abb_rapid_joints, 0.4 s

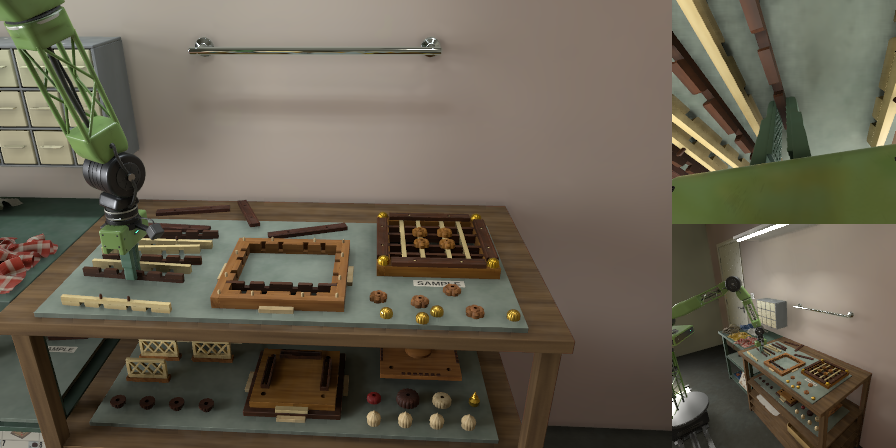R joints -4 62 101 0 17 63, 868 62 11, 0 0 -100, -85 -52 0, 8. Torso joints 816. Base. Camera 352 -942 625, 69 59 -42, 64 -76 -1
MoveAbsJ [-4.4,62.0,101.0,0.0,16.9,62.9], vmax, fine, tool0;
g_MoveTo 8.3;
Set_torso [815.6];
Set_base [0.0,0.0,0.0];

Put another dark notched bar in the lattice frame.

MoveAbsJ [-4.3,60.6,101.4,0.0,17.9,62.8], vmax, fine, tool0;
g_MoveTo 0.0;
Set_base [0.1,-0.1,0.0];
